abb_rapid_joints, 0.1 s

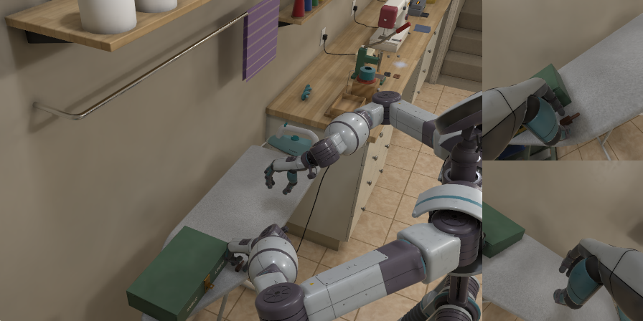R joints 86 46 -86 128 32 -83 82, 619 -74 1080, 17 0 -98, 98 3 17, 40, tips 21 28 153, 30 88 155, 6 88 155. L joints 89 55 -109 118 23 -60 90, 632 205 907, 9 0 -100, -100 -3 -9, 14, tips 21 -34 153, 23 -82 155, 9 -55 92. Torso joints 553. Base. Camera 93 1224 2210, 38 -72 -59, -88 -48 2
T_ROB_R: MoveAbsJ [86.0,46.0,-86.2,127.6,31.5,-83.0,81.7], vmax, fine, tool0;
T_ROB_R: g_MoveTo 39.9;
T_ROB_R: Set_thumb [21.0,27.6,153.2];
T_ROB_R: Set_index [29.9,88.0,154.5];
T_ROB_R: Set_middle [5.6,87.9,154.6];
T_ROB_L: MoveAbsJ [88.5,55.1,-109.0,117.6,22.9,-60.3,90.4], vmax, fine, tool0;
T_ROB_L: g_MoveTo 13.7;
T_ROB_L: Set_thumb [21.4,-34.1,153.1];
T_ROB_L: Set_index [23.3,-81.7,154.6];
T_ROB_L: Set_middle [8.8,-54.8,92.5];
Set_torso [553.3];
Set_base [0.0,0.0,0.0];

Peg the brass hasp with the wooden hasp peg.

T_ROB_R: g_MoveTo 40.2;
T_ROB_R: Set_thumb [21.1,27.4,153.2];
T_ROB_R: Set_middle [5.7,88.0,154.6];
T_ROB_L: MoveAbsJ [88.2,54.9,-109.1,117.5,22.1,-60.7,90.6], vmax, fine, tool0;
T_ROB_L: g_MoveTo 13.4;
T_ROB_L: Set_thumb [21.6,-34.4,153.2];
T_ROB_L: Set_index [23.5,-82.1,154.9];
T_ROB_L: Set_middle [8.8,-54.8,92.6];
Set_base [0.1,-0.2,0.0];
